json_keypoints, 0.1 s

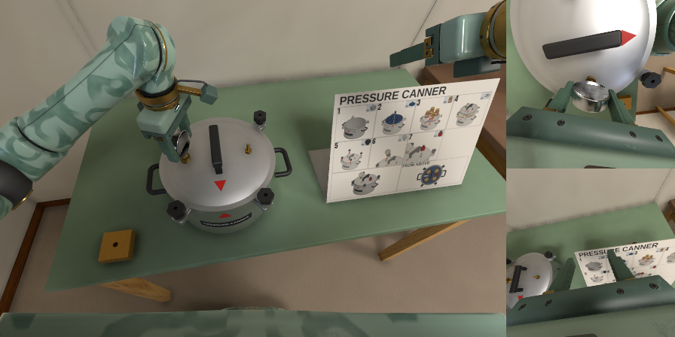R 507 -273 398, 71 16 -68, 22 -97 1, 60. L 460 158 226, 0 0 -100, -97 23 0, 61. Base. Head 0 56. Camera 132 0 620, 56 0 -83, 0 -100 0
{"right": {"points": [421.1, -292.1, 479.4, 497.8, -233.9, 397.3, 515.7, -311.9, 397.8]}, "left": {"points": [459.9, 158.3, 345.8, 420.5, 167.6, 225.8, 499.3, 148.9, 225.8]}, "base": [0.0, 0.0, 0.000], "head": [0.000, 0.978]}

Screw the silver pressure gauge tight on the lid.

{"right": {"points": [420.1, -291.9, 479.7, 496.8, -233.7, 397.6, 514.8, -311.7, 398.2]}, "left": {"points": [458.5, 158.3, 347.4, 410.8, 169.6, 227.4, 506.1, 146.9, 227.3]}, "base": [-0.2, 0.1, 0.000], "head": [0.000, 0.979]}
